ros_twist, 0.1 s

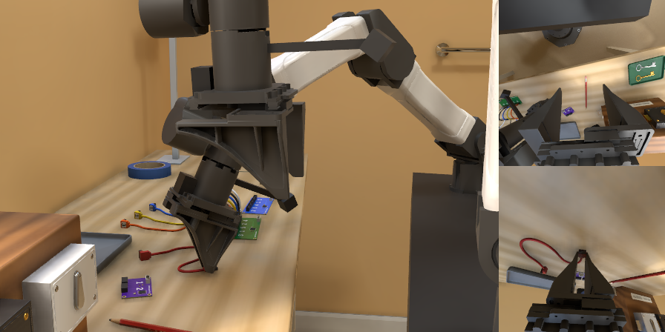R 445 87 14, 32 26 -91, -64 77 0, 13. L 286 271 198, -4 -5 -100, -3 100 -5, 75. Camera 173 791 322, 28 -94 -21, -96 -29 0

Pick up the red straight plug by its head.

right_twist: {linear: {x: 0.000, y: 0.000, z: 0.000}, angular: {x: 0.00, y: 0.00, z: 0.00}}
right_gripper: {position: 0.003}
left_twist: {linear: {x: 0.000, y: 0.000, z: 0.000}, angular: {x: 0.00, y: 0.00, z: 0.00}}
left_gripper: {position: 0.075}
